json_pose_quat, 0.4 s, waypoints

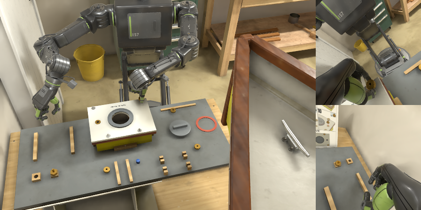R 587 -417 189, 0 0 -100, 66 -75 0, 10, tips 17 29 107, 17 65 108, 6 43 74, -10 40 66, -21 39 59. L 448 -44 134, 2 0 -100, 100 9 2, 10, tips 15 -29 124, 16 -63 125, 7 -45 63, -10 -43 56, -22 -42 51. Base. Camera 1475 -74 1095, -71 7 -70, 10 100 1
{"right": {"position": [0.587, -0.417, 0.189], "rotation": [0.001, -0.936, -0.352, -0.002], "gripper": 0.010, "thumb": [0.017, 0.029, 0.107], "index": [0.017, 0.065, 0.108], "middle": [0.006, 0.043, 0.074], "ring": [-0.010, 0.040, 0.066], "little": [-0.021, 0.039, 0.059]}, "left": {"position": [0.448, -0.044, 0.134], "rotation": [0.006, 0.673, 0.740, 0.005], "gripper": 0.010, "thumb": [0.015, -0.029, 0.124], "index": [0.016, -0.063, 0.125], "middle": [0.007, -0.045, 0.063], "ring": [-0.010, -0.043, 0.056], "little": [-0.022, -0.042, 0.051]}, "base": [0.000, 0.000, 0.000]}

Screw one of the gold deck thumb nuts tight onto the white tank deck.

{"right": {"index": [0.018, 0.065, 0.108]}, "left": {"position": [0.448, -0.045, 0.134], "rotation": [0.003, 0.559, 0.829, 0.008], "gripper": 0.000, "thumb": [0.015, -0.030, 0.124], "index": [0.016, -0.062, 0.125], "ring": [-0.011, -0.043, 0.056], "little": [-0.022, -0.042, 0.050]}}
